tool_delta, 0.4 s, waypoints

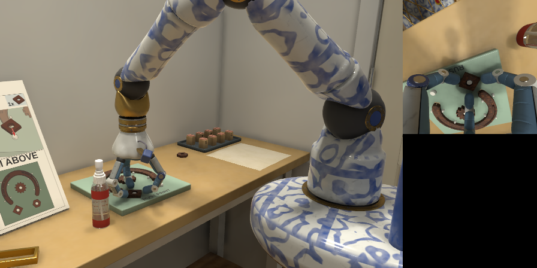R -142 361 808, 0 100 0, -100 0 5, 41, tips 0 -28 132, 27 14 132, -24 12 132. Base. Camera 383, 1 26 97, 100 -3 0

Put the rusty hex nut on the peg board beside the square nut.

R458491477485496503501t500498501i499500501m499502501 B500500500
